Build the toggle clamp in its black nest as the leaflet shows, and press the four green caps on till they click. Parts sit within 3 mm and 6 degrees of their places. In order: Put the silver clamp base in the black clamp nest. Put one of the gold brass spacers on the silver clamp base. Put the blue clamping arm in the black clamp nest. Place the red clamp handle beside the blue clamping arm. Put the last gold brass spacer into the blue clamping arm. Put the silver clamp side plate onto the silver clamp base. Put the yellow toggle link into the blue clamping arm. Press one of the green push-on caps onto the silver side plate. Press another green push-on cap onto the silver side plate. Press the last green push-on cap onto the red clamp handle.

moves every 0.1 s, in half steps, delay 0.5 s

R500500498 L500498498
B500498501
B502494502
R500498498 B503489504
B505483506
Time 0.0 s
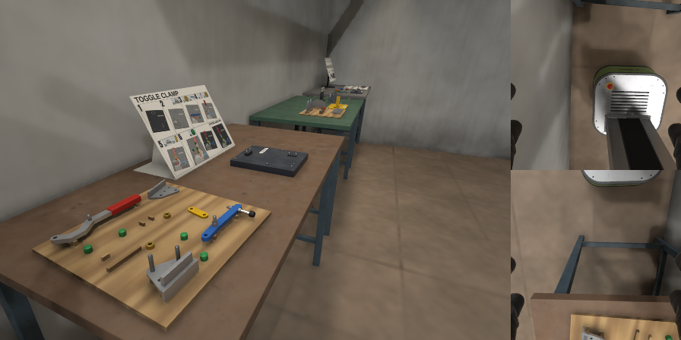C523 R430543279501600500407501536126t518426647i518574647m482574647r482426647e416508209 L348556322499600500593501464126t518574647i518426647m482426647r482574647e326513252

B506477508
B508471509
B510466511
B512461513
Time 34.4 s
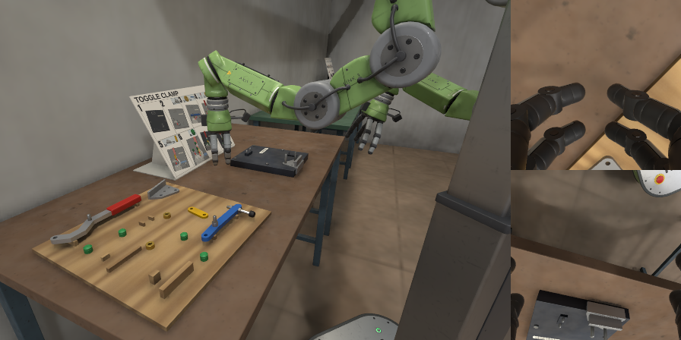C523 R590569483465594502498501400126t518426647i518574647m482574647r482426647e647527415 L470571443502600503513503401017t519516646i518483646m482483647r482516647e533523398

L449500424498532502500
L453502424498532502500
L457508428500530502500
L467518434500526502500
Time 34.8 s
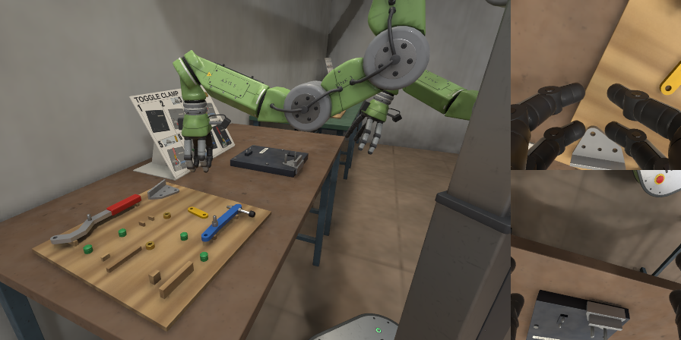C523 R590569483465594502498501400126t518426647i518574647m482574647r482426647e647527415 L458571429502600502489502401017t519516646i518483646m482483647r482516647e526523397

L474526445498522504500
L484534459498516504500
L491538474498510502500
L497536486500506502500
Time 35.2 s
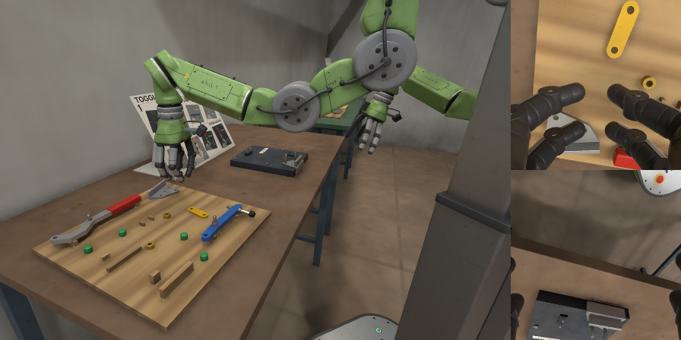C523 R590569483465594502498501400126t518426647i518574647m482574647r482426647e647527415 L446572413502600501466502406017t519516646i518483646m482483647r482516647e519523394

L500530496
L502522500
L504514500
L504506500
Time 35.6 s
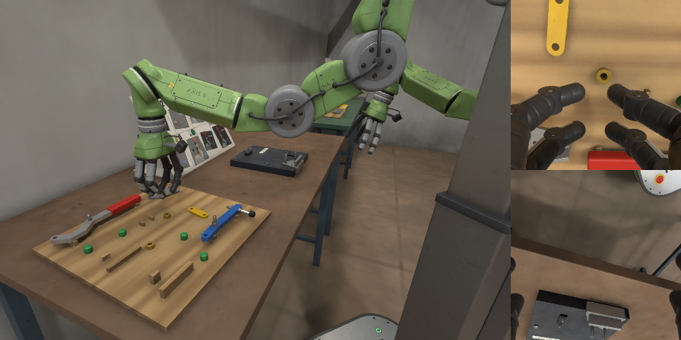C523 R590568483465594502498501400126t518426647i518574647m482574647r482426647e647527415 L440577402501600501451501413017t519516646i518483646m482483647r482516647e515525391

hold
hold
hold
hold
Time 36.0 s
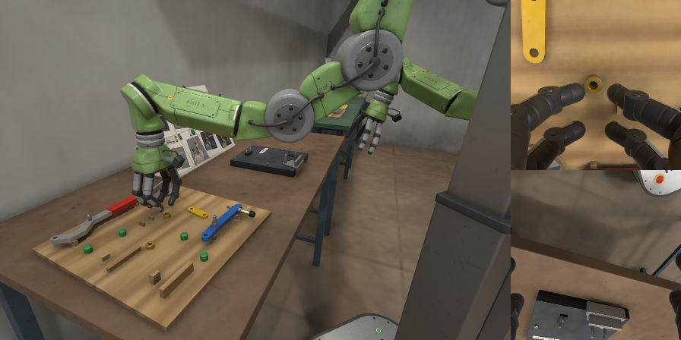C523 R590569483465594502498501400126t518426647i518574647m482574647r482426647e647527415 L439584400501600501449501414017t519516646i518483646m482483647r482516647e515527390

hold
hold
L504496500
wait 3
L502500498t500506501i500495500m500495500r500506500
L500502498500502500500
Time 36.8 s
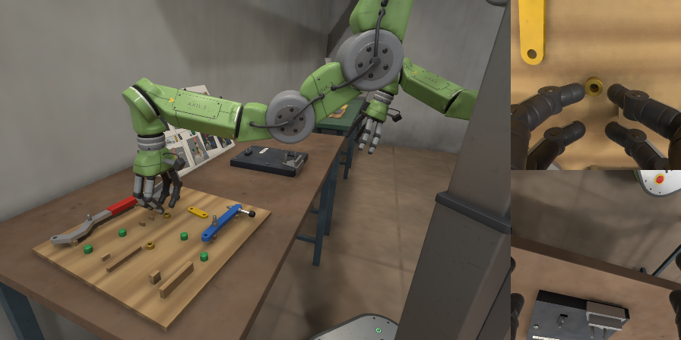C523 R590569483465594502498501400126t518426647i518574647m482574647r482426647e647527415 L439585400501600501449501414017t519516646i518483646m482483647r482516647e515528390

L500504500500506500500
L500506502500510500500
L502508502500512500500m500499500
L502510502500512500500
L502510502500510500500
L502510502
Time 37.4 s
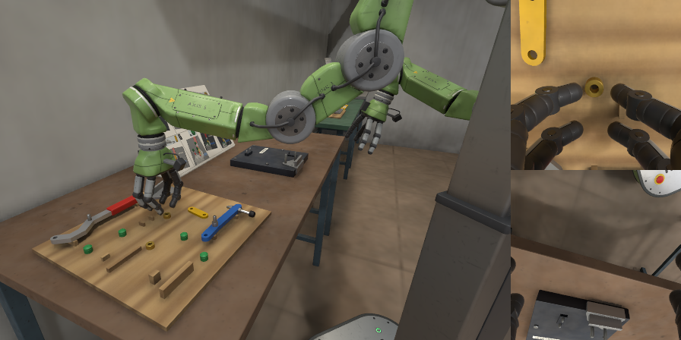C523 R590569483465594502498501400126t518426647i518574647m482574647r482426647e647527415 L439585400501600501448501414024t519521647i518480646m482480647r482520647e515528390

L502508500500502502500
L502508500
L504506498
L504504498
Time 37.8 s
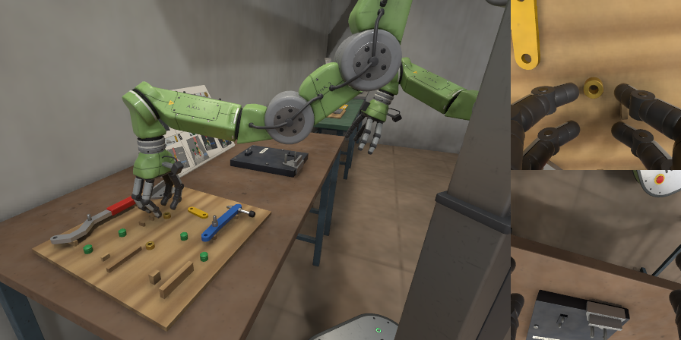C523 R590569483465594502498501400126t518426647i518574647m482574647r482426647e647527415 L439587400501600501442501419028t519522647i518478646m482478647r482522647e515528390

hold
hold
hold
L504500500t500494500i500505500m500505500r500496500
